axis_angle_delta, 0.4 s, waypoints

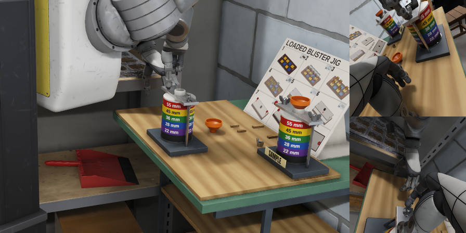R 533 121 188, -1 0 -100, 75 67 -1, 20, tips 14 25 134, 18 75 135, 7 47 81, -11 44 71. L 634 264 85, 1 0 -100, -13 99 0, 64, tips 12 -11 134, 25 -91 136, 7 -91 135, -11 -92 131. Base. Camera -668 -1012 685, 69 63 -34, 69 -72 6

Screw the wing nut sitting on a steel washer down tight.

right position: 0.4 -0.5 0.0; rotation: -0.29 -0.48 -0.83 0.3; gripper: 2.3; thumb: 0.0 0.0 0.0; index: -0.2 0.6 0.0; middle: 0.0 0.0 0.0; ring: 0.0 0.0 0.0
left position: 0.0 0.0 0.0; gripper: 6.4; thumb: 0.0 0.0 0.0; index: 0.0 0.0 0.0; middle: 0.0 0.0 0.0; ring: 0.0 -0.1 0.0
base: 0.0 0.0 0.0
